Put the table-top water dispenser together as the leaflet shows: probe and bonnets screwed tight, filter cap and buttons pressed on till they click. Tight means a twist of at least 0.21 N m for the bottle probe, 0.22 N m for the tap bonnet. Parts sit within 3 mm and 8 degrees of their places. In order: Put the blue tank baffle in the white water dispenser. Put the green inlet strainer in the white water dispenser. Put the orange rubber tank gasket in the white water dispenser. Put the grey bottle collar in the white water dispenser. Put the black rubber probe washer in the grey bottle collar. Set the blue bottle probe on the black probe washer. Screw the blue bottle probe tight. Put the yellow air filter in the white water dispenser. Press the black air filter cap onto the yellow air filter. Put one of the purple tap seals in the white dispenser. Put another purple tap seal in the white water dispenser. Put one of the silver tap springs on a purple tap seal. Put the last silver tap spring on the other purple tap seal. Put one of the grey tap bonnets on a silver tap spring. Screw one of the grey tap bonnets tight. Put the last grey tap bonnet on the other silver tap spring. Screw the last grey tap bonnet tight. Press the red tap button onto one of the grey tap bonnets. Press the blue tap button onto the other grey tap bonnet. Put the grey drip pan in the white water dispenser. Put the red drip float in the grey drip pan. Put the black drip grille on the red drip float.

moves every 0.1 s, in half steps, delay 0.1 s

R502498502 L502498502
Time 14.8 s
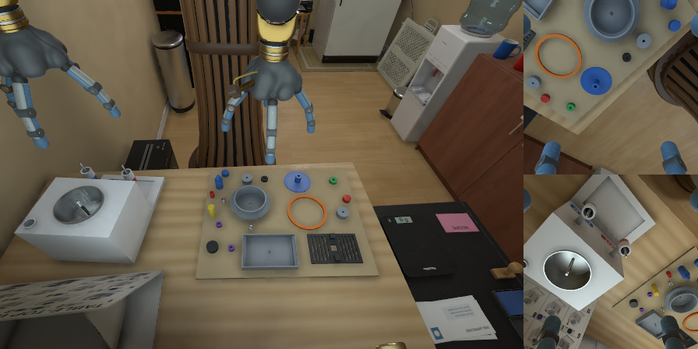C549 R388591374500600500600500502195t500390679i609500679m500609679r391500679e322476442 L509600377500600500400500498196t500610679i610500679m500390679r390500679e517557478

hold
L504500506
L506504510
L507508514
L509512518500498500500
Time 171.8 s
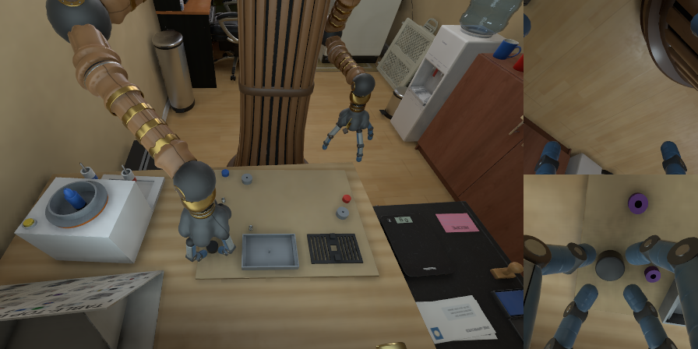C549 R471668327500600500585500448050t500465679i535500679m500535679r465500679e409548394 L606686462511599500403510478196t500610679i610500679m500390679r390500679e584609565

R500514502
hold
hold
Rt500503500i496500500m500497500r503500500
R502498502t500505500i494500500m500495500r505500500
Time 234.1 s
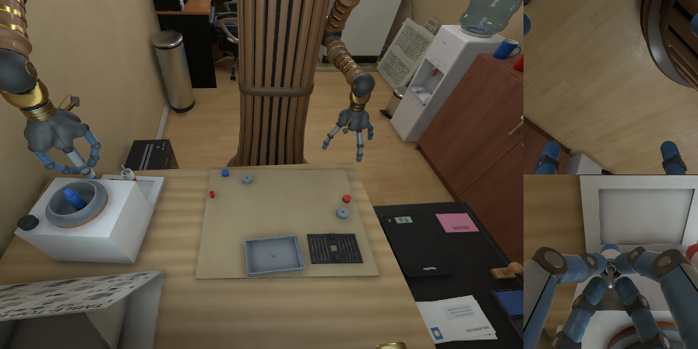C549 R375636370500600500569500427020t500480679i520500679m500520679r480500679e356520461 L606686462511599500403510478196t500610679i610500679m500390679r390500679e584610564

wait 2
R502476502
R506452502
R520436505e502460506
R542434510e502458508
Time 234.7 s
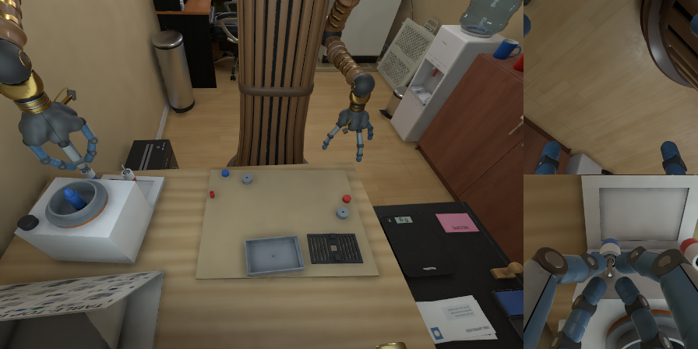C549 R376629370500600500569500427020t500480679i520500679m500520679r480500679e355517462 L606686462511599500403510478196t500610679i610500679m500390679r390500679e584610564

R571456515e504468496
R593482518e504480488
R605502520e507494476
R605508522e507502472
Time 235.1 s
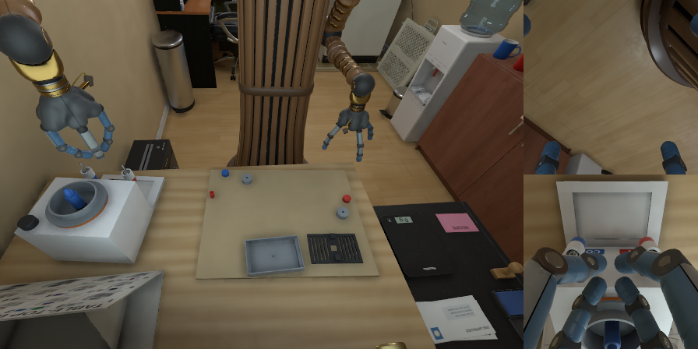C549 R393622373499600500569500427020t500480679i520500679m500520679r480500679e356509461 L606686462511599500403510478196t500610679i610500679m500390679r390500679e584610564

R607514522e509506464
R605518522e510512460
R605520522e514520453
R603522522t500498500i502500500m500502500r498500500e516524449
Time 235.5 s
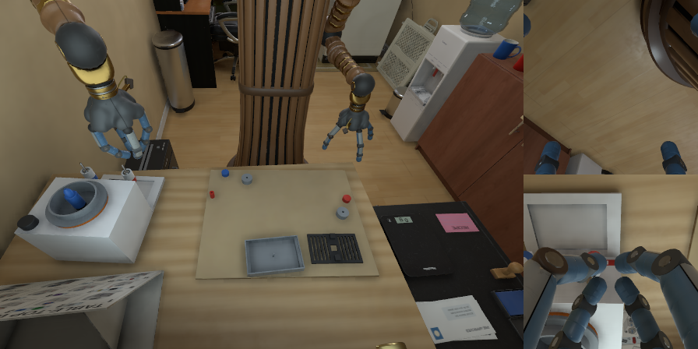C549 R416626377499600500569501427020t500480679i520500679m500520679r480500679e359510453 L606686462511599500403510478196t500610679i610500679m500390679r390500679e584610564

R603526522t500492500i508500500m500508500r492500500e518530447
R603526520t500487500i513500500m500513500r487500500e524532439
R603528522t500484500i516500500m500516500r484500500e529536435
R601530522e533544435
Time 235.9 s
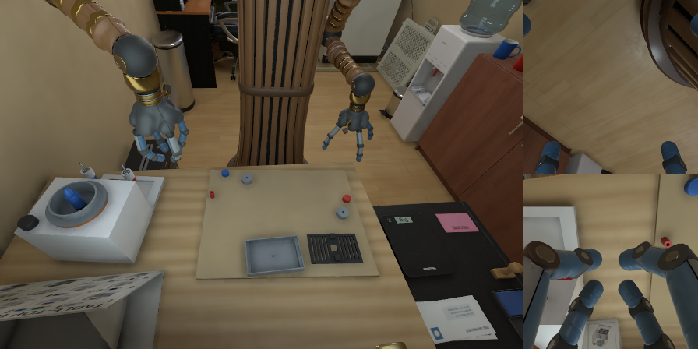C549 R439632381499600500569501427038t500471679i528500679m500528678r472500679e363516440 L606686462511599500403510478196t500610679i610500679m500390679r390500679e584610564

R601534522e537548433
R601532520e545552432
R599532520e551554432
R599538522e555558434
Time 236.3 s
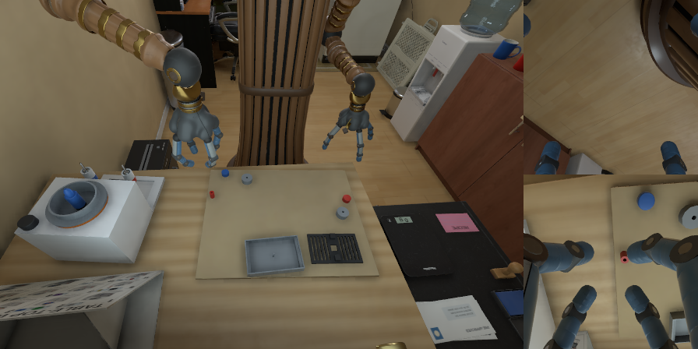C549 R461639386500600501569501427056t500462679i537500679m500537679r463500679e372527425 L606686462511599500403510478196t500610679i610500679m500390679r390500679e584609564

R599540522e559558436
R597542520e565556439
R589544520
R579544517
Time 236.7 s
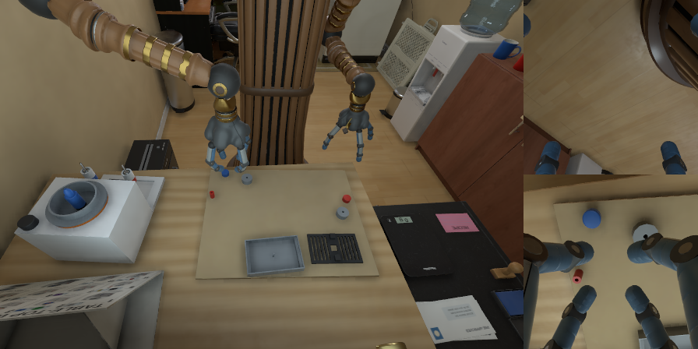C549 R483649390500600501569501427056t500462679i537500679m500538679r462500679e386539410 L606686462511599500403510478196t500610679i610500679m500390679r390500679e584609564

R558542512
R536536509
R516520505
hold
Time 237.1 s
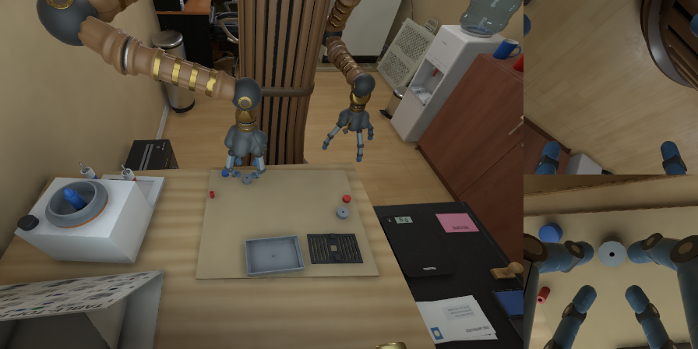C549 R494658392499600501569501427056t500462679i537500679m500538679r462500679e397551403 L606686462511599500403510478196t500610679i610500679m500390679r390500679e584609564

hold
hold
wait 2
R500500500
hold
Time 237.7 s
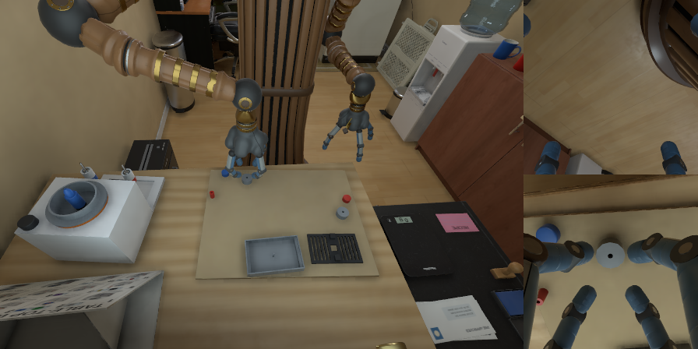C549 R494658392500600500569500427056t500462679i537500679m500538679r462500679e397551403 L606686462511599500403510478196t500610679i610500679m500390679r390500679e584609564

hold
hold
R500512502
R500528504
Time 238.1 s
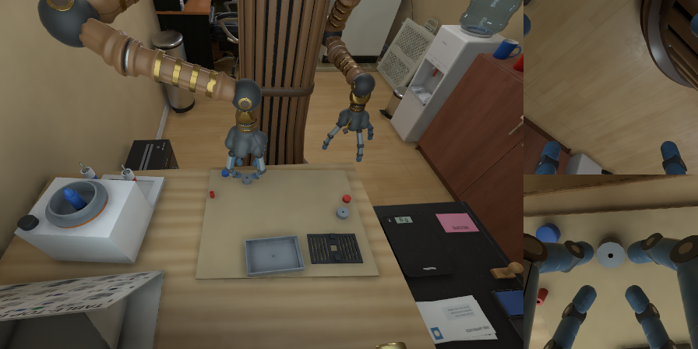C549 R494659392500600500569500427056t500462679i537500679m500538679r462500679e397551403 L606686462511599500403510478196t500610679i610500679m500390679r390500679e584609564

R500540502e508520500
R502544502e508522500
R502538502e508522502
R500528502498500500500
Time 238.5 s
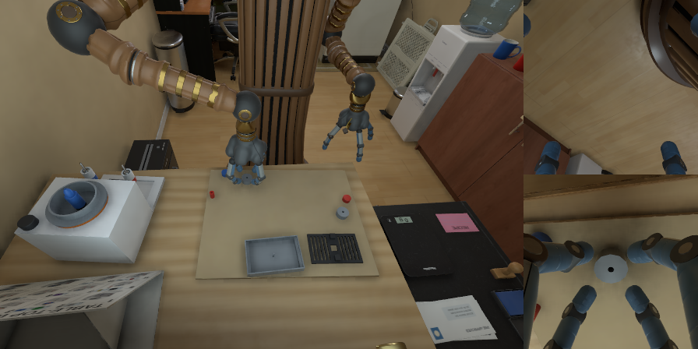C549 R494668392500600501569501428056t500462679i537500679m500538679r462500679e399556403 L606686462511599500403510478196t500610679i610500679m500390679r390500679e584609564

R500514502
hold
R500498502
Rt500504500i497500500m500498500r503500500
Rt500506500i494500500m500496500r505500500
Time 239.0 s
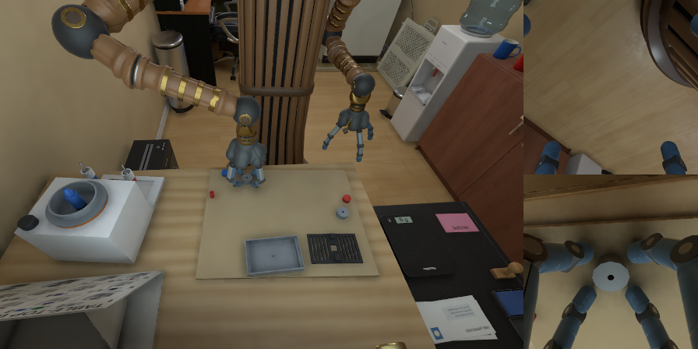C549 R493671392500600500569500427056t500462679i537500679m500538679r463500679e399558404 L606686462511599500403510478196t500610679i610500679m500390679r390500679e584609564

Rm500496500
Rt500506500i494500500m500495500r505500500
Rt500506500i494500500m500495500r505500500
Rt500506500i494500500m500495500r505500500
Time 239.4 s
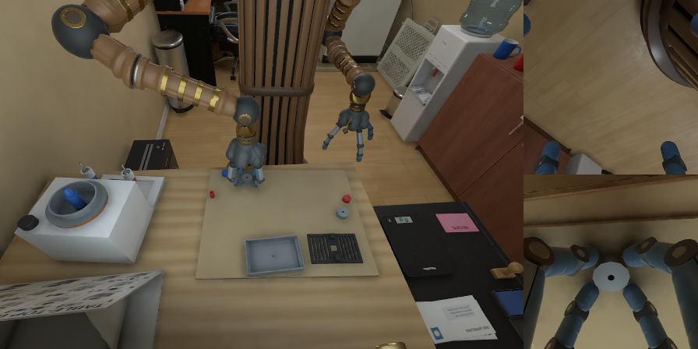C549 R493671392500600500569500427044t500469679i531500679m500533679r468500679e399558404 L606686462511599500403510478196t500610679i610500679m500390679r390500679e584609564

Rt500506500i494500500m500495500r505500500
Rt500506500i494500500m500495500r505500500
Rt500502499i497500498m500499499r502500499
Rt500506496i490500495m500492496r509500495
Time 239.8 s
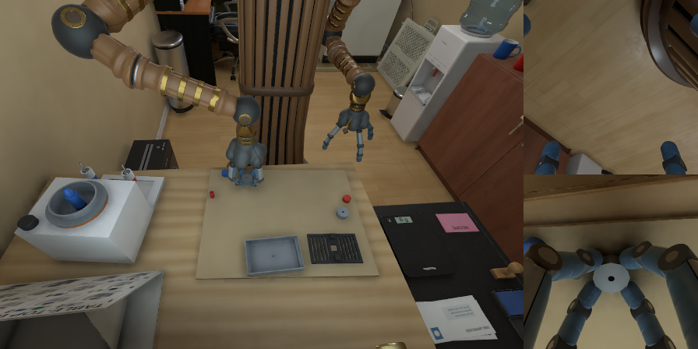C549 R493671392500600500569500428035t500474680i527500680m500529680r472500680e399558404 L606686462511599500403510478196t500610679i610500679m500390679r390500679e584609564

Rt500511494i483500491m500484492r516500492
Rt500514493i480500489m500480490r520500490
Rt500513493
R500496502
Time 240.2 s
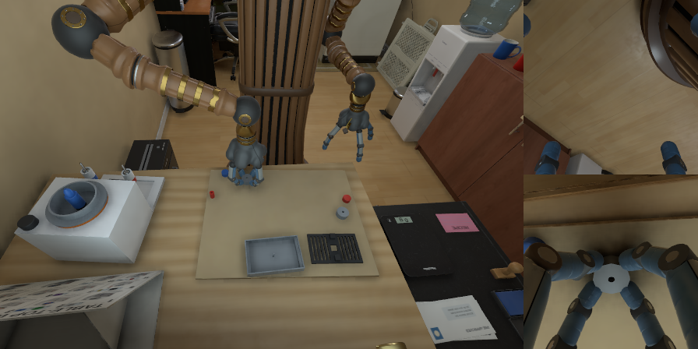C549 R493671392500600500569500427033t500476679i525500679m500528678r473500678e399558404 L606686462511599500403510478196t500610679i610500679m500390679r390500679e584609564

R496480502m500482491
R488462498t500512494
R468450493
R448444488
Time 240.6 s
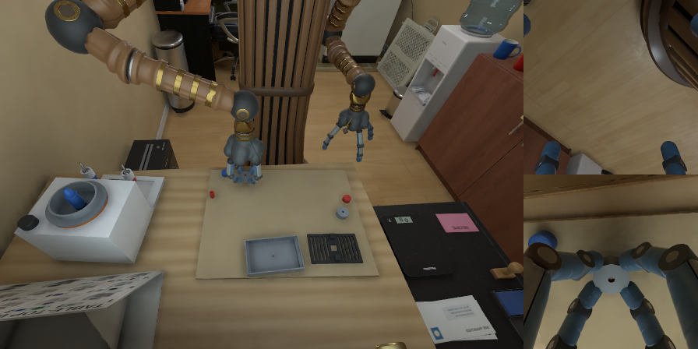C549 R491665392500600500569500428033t500476678i525500679m500528678r473500678e397556404 L606686462510599500403510478196t500610679i610500679m500390679r390500679e584609564

R433440483e445434528
R425442481e443428534
R421444481e440432544
R419446481e446436548
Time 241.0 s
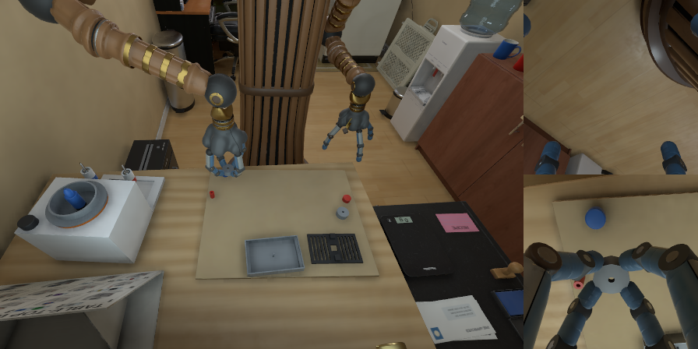C549 R476653388500600499569500428033t500476678i525500679m500528678r473500678e385542411 L606686462511599500403510478196t500610679i610500679m500390679r390500679e584610564

R417448481e452440550
R417450479e452440554
R417452479e458442552
R417454479
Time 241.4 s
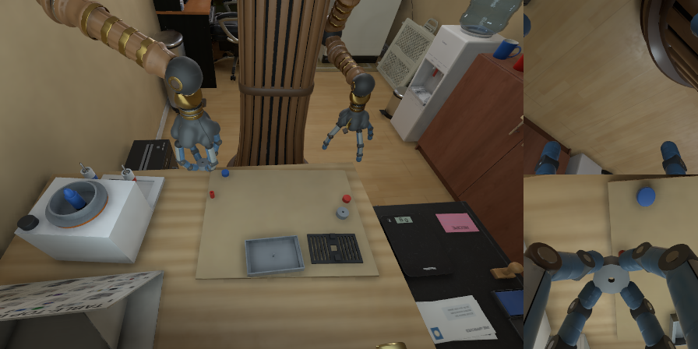C549 R457641383500600500569500428033t500476678i525500679m500528678r473500678e374528423 L606686462511599500403510478196t500610679i610500679m500390679r390500679e584609564

R415454479
R415456479
R413458478e476456551
R413460478e482458545
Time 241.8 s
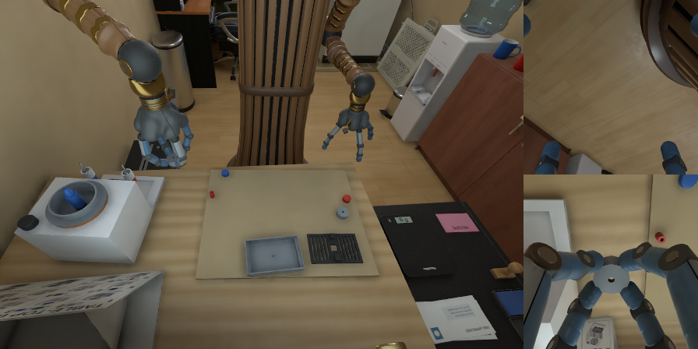C549 R437632378500600500569500428033t500476678i525500679m500528678r473500678e365517436 L606686462511599500403510478196t500610679i610500679m500390679r390500679e584609564

R413462476e484468543
R413464476e484476543
R415472479e484484541
R423482481e489488532
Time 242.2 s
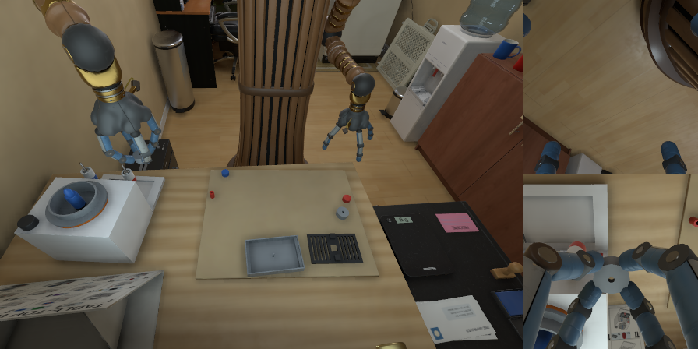C549 R417624372500600500569500428033t500476678i525500679m500528678r473500678e361510447 L606686462511599500403510478196t500610679i610500679m500390679r390500679e584610564

R443496486
R462508490
R484508497
R498502502
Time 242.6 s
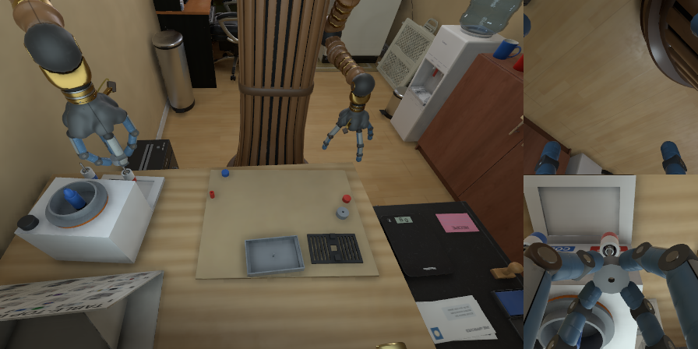C549 R405624369500600500569500428033t500476678i525500679m500528678r473500678e359509451 L606686462511599500403510478196t500610679i610500679m500390679r390500679e584610564

hold
hold
Ri482499491m500481490r519501490
hold
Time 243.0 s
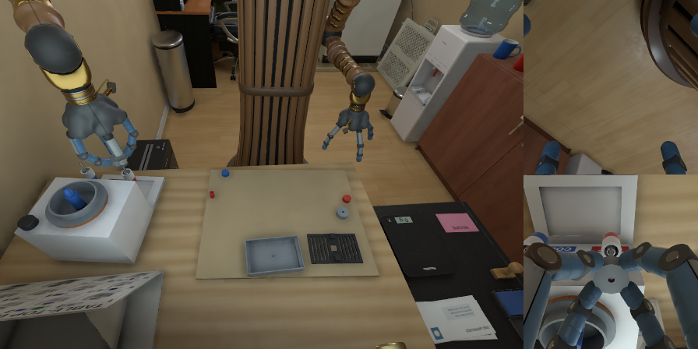C549 R405624369500600500569500428033t500476678i525500679m500528678r473500678e359510452 L606686462511599500403510478196t500610679i610500679m500390679r390500679e584610564

hold
hold
hold
R504500502
R502504502
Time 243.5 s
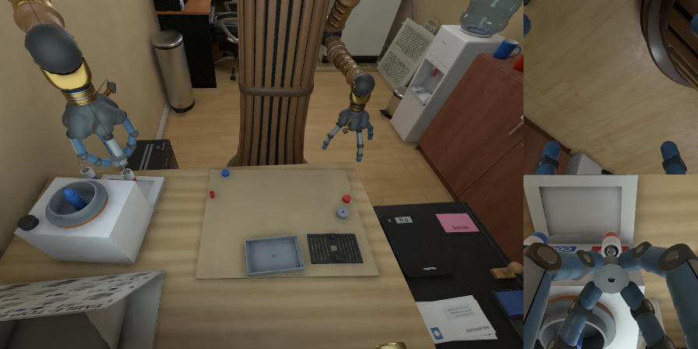C549 R405624369500600500569500427033t500476678i525500679m501528678r473500678e359510451 L606686462511599500403510478196t500610679i610500679m500390679r390500679e584610564

R502508504
R502508504
R502508502
R502508502
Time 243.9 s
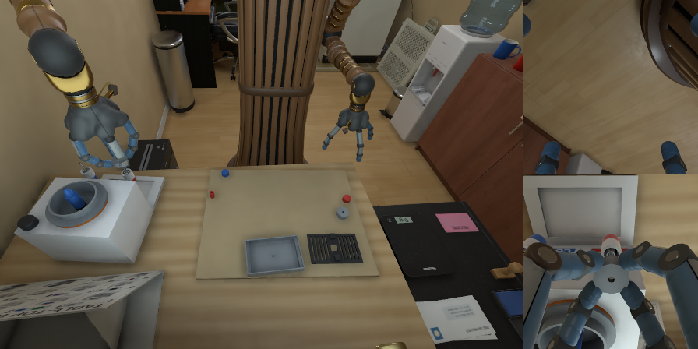C549 R405626369500600500569500427033t500476678i525500679m501528678r473500678e359511451 L606686462511599500403510478196t500610679i610500679m500390679r390500679e584610564

R502508502
R502508502
R502508502i482501491
R502508502
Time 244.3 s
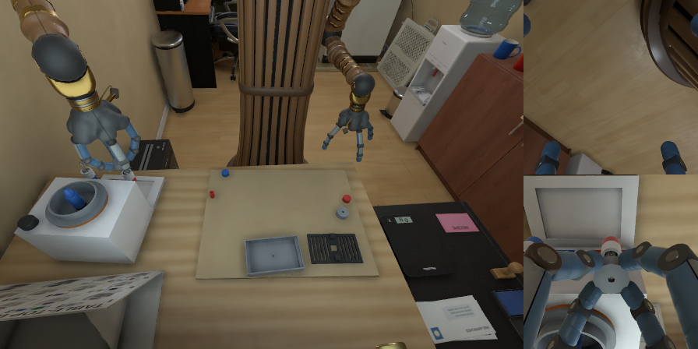C549 R405629369500600500569500427033t500476678i525500679m501528678r473500678e359513451 L606686462511599500403510478196t500610679i610500679m500390679r390500679e584610564

R502508502
R502510502
R502510502
R502508502
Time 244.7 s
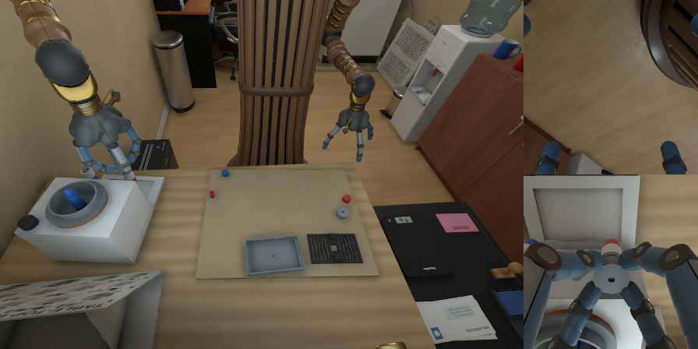C549 R405631369500600500569500427033t500476678i525500679m501528678r473500678e359515451 L606686462511599500403510478196t500610679i610500679m500390679r390500679e584610564

R502506502e502500494
R502504504
hold
hold
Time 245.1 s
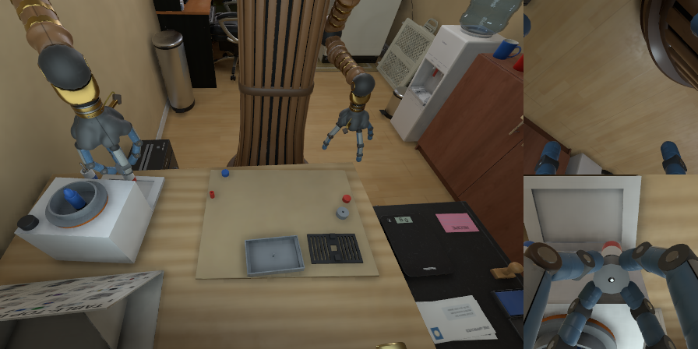C549 R405633369500600500569500428033t500476678i525500679m501528678r473500678e359515450 L606686462511599500403510478196t500610679i610500679m500390679r390500679e584609564

hold
R502506500
R504516500
R504518502
R500514502
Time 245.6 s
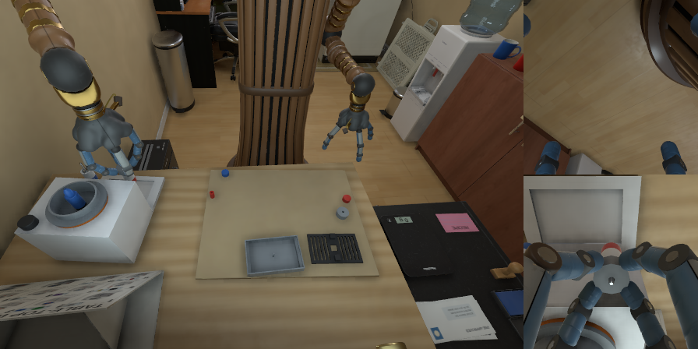C549 R405635369500600500569500428033t500476678i525500679m500528678r473500678e359517449 L606686462511599500403510478196t500610679i610500679m500390679r390500679e584609564

R500508502
hold
hold
Rt500506498i490500496m500490496r510500496
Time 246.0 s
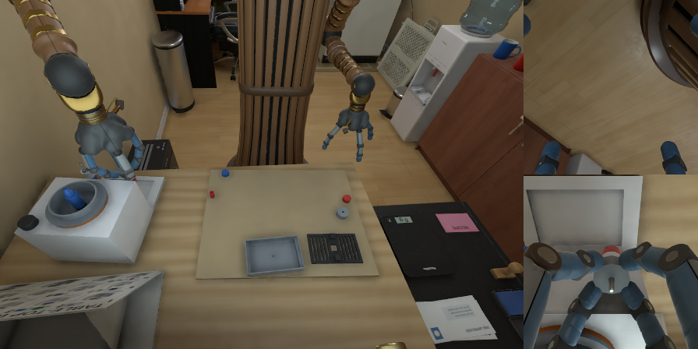C549 R405637369500600500569500428034t500475679i526500679m501529678r472500679e359518449 L606686462511599500403510478196t500610679i610500679m500390679r390500679e584609564

Rt500499500i499500500m500499500r501500500
Ri501500500m500501500r499500500
Rt500499500i501500500m500502500r499500500
Rt500498499i502500499m500502499r498500499
Rt500497499i503500499m500502499r498500499
Rt500496499i504500499m500504499r496500499
Ri503500500m500503500r497500500
Rt500497501i503500501m500501501r499500501
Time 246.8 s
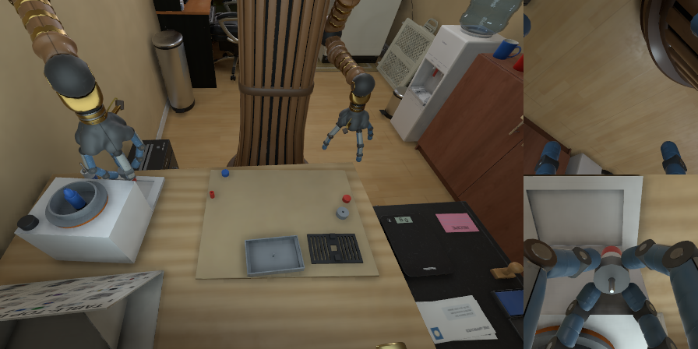C549 R405637369500600500569500428041t500471678i529500678m501532678r469500678e359518449 L606686462511599500403510478196t500610679i610500679m500390679r390500679e584609564

Rm500499501
Ri501500500
hold
R502492502
R504482502
R504474500
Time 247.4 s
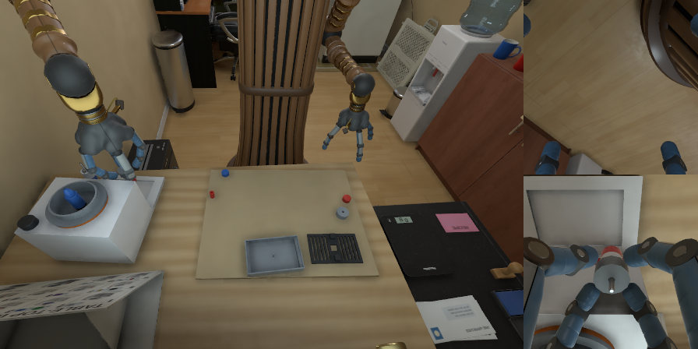C549 R405637369500600500569500428045t500468679i532500679m501532679r468500679e359518449 L606686462511599500403510478196t500610679i610500679m500390679r390500679e584609564

R502470498
R502478500
hold
R502498502500478500500t500506500i495500500m499495500r505500500e502494496
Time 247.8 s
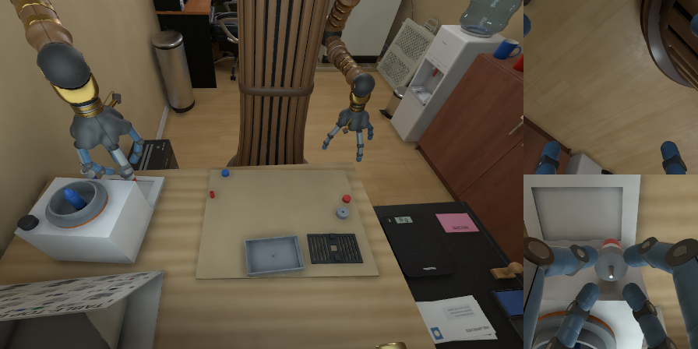C549 R405632369500600500569500427045t500468679i532500679m501532679r468500679e359515450 L606686462511599500403510478196t500610679i610500679m500390679r390500679e584609564

R502498502500440500500t500511500i489500500m499490500r511500500
R502498502500416500500t500512500i488500500m500489500r512500500e502494496
R502498502500408500500t500506500i493500500m500489500r506500500
R502498502500406500500t500504500i494500500m500495500r506500500e502496496
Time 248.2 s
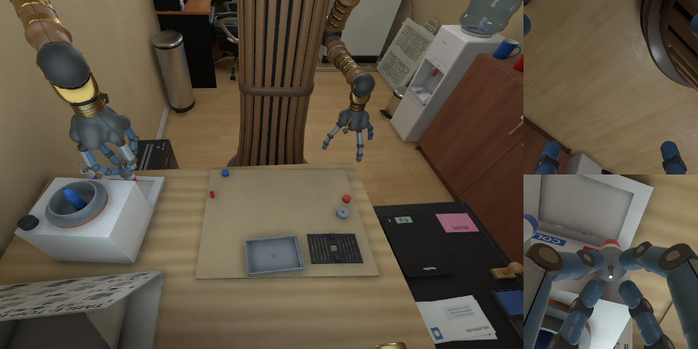C549 R405632369500600500591500459028t500478679i524500679m500525679r476500679e359514450 L606686462511599500403510478196t500610679i610500679m500390679r390500679e584609564

R502498502500408500500t500502499i498500499m500498499r503500499
R502496502500408500500t500506497i492500496m500494496r509500496e502496496
R502496502500408500500t500501500i499500500m500498500r501500500
R502498502500408500500i500500501e502496496
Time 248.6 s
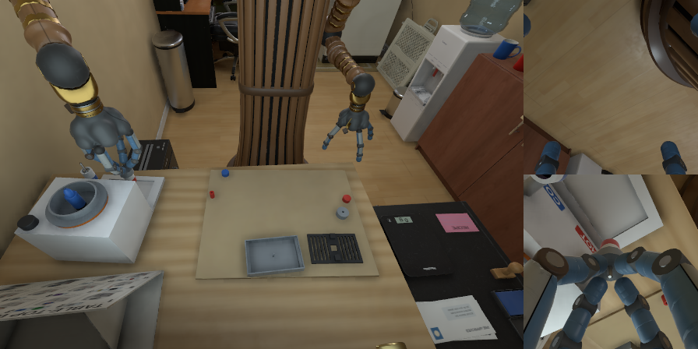C549 R405632369500600500595500530017t500482678i518500678m500519678r482500678e360513449 L606686462511599500403510478196t500610679i610500679m500390679r390500679e584610564

R502498502500408500500
R502496502498408500500e502492498
R502498502498408500500
R502498502500408500500
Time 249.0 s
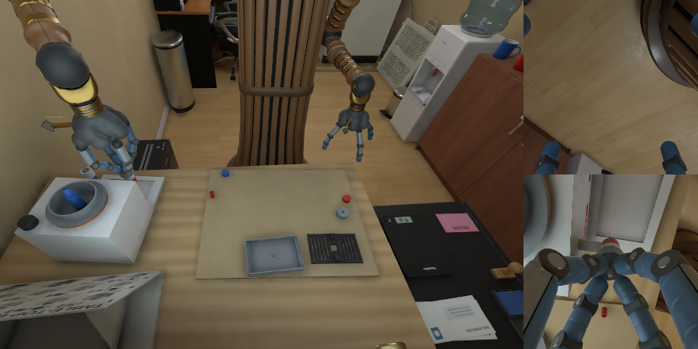C549 R405632369500600500552500585017t500482679i518500679m500518679r482500679e360512449 L606686462511599500403510478196t500610679i610500679m500390679r390500679e584610564

R502498502500408500500e502496496
R502498502500408500500
R502498502500418500500
R502504502498452500500
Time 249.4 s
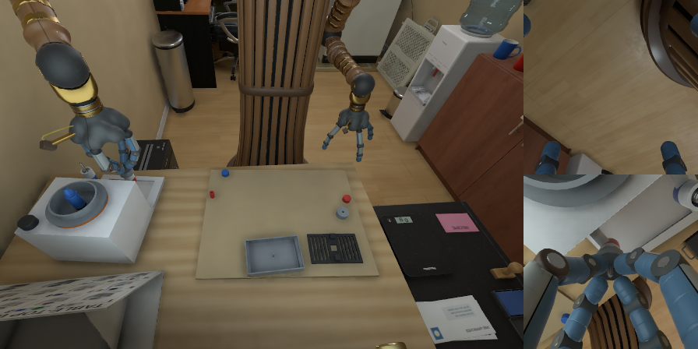C549 R405632369500600500483500599017t500482679i518500679m500518679r482500679e360511448 L606686462511599500403510478196t500610679i610500679m500390679r390500679e584610564

R502508502
R502508502500498500500
R502508502500510500500e502498494
R502508502500544500500
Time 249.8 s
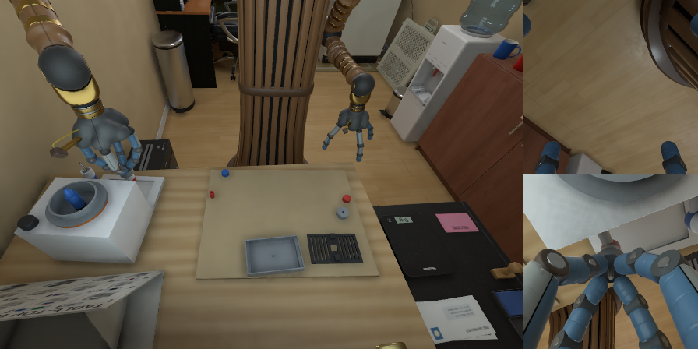C549 R405633369500600500462500593016t500482679i518500679m500518679r482500679e360513448 L606686462511599500403510478196t500610679i610500679m500390679r390500679e584610564

R502508502500578500500
R500506502500592500500t500499500e500512498
R500506502500594500500m499501500
R502506502500594500500r500499500e500510498
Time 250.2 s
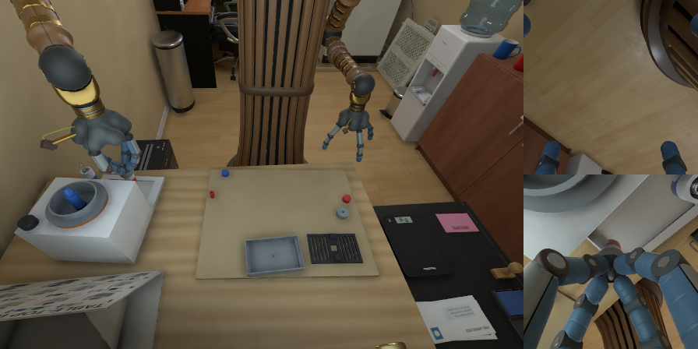C549 R406633369500600500510500599016t500482679i518500679m500518679r482501679e360513448 L606686462511599500403510478196t500610679i610500679m500390679r390500679e584610564

R502506502502596500500
R502506502502594500500e500510498
R502506504500594500500r499498500
R502506504500594502500t500499501e498510502
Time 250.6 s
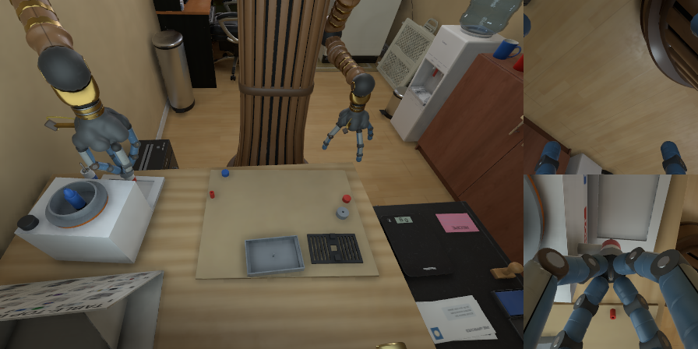C549 R406633369500600500573500568017t500482678i518499679m500518679r482501679e360515449 L606686462511599500403510478196t500610679i610500679m500390679r390500679e584610564

R502506504500594500500e500508498
R502506502500594500500i501501501m501500501
R502506502500594500500e498514504
R502506504500594500500r500500501
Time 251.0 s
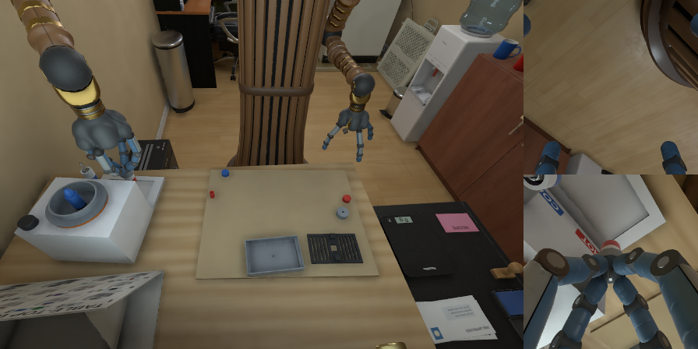C549 R405633369500600500600500504017t500482679i518499678m499518678r482499678e359516449 L606686462511599500403510478196t500610679i610500679m500390679r390500679e584609564

R502506504500596498500i501502501e498512504
R500506504500596498500r500501500
R502506504500594500500r500501500
R502506504500594500500e500512500
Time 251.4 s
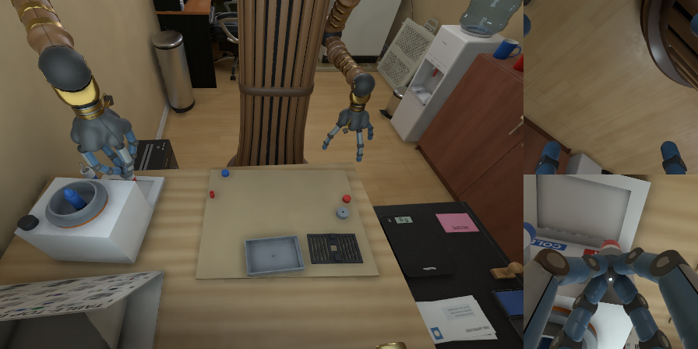C549 R405633369500600500577500437016t500482679i518499679m500518679r482500679e359518450 L606686462511599500403510478196t500610679i610500679m500390679r390500679e584610564

R502506502500594500500i502502501
R502506502502594500500t500498501m500501500
R502506504500594500500e498514504
R502506504500594500500
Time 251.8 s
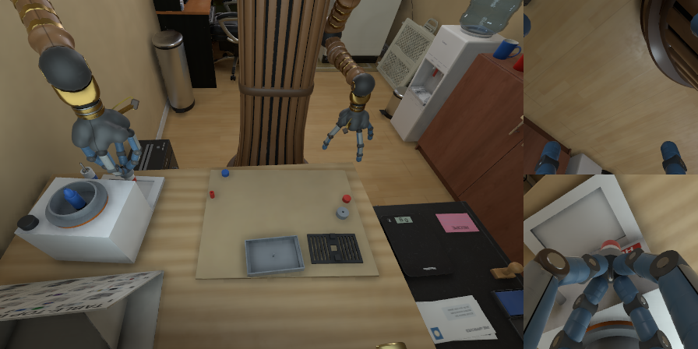C549 R405633369500600500517500401016t500482679i517500679m500518679r482500679e359520451 L606686462511599500403510478196t500610679i610500679m500390679r390500679e584610564

R502506504500594500500e498514504
R502506502500594500500
R502506502500594500500i503502501e498518504
R502506502500594500500r500499500e498514504
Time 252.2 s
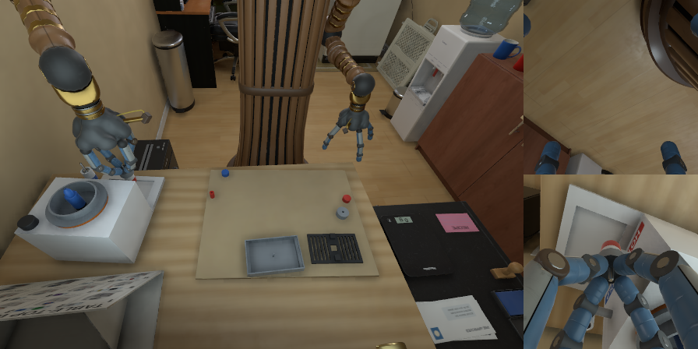C549 R405634369500600500448500414017t500482679i517500679m500518679r482501679e358523452 L606686462511599500403510478196t500610679i610500679m500390679r390500679e584609564

R502506502500594500500t500497501
R502506502500594500500i503501501e498516506
R502506502500594500500m499501501
R502506502500594500500e500518502
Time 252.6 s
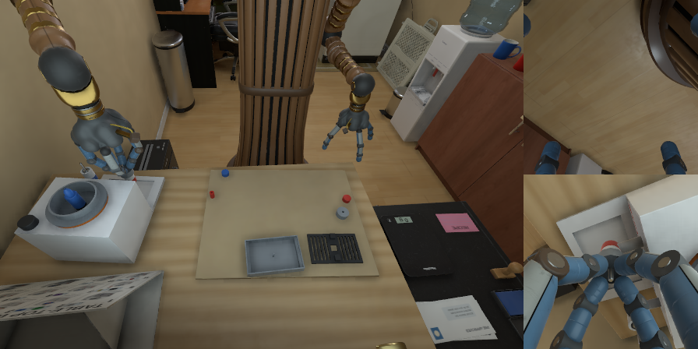C549 R405634369500600500405500469017t500482679i518501679m501518679r482500679e358525453 L606686462511599500403510478196t500610679i610500679m500390679r390500679e584610564

R502506502500594500500
R502506502500594500500r499499501
R502506502500590500500t500498502i502500502e500518504
R502506504500558502500t500500501m498501501
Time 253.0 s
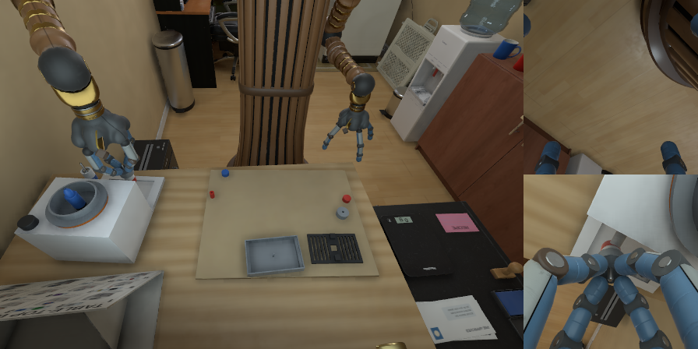C549 R405634369500600500408500539018t500481679i518501678m501518679r482500679e357529454 L606686462511599500403510478196t500610679i610500679m500390679r390500679e584610564

R504506502500522502500t500502500
Rt500502499
Ri503500501
R502506504
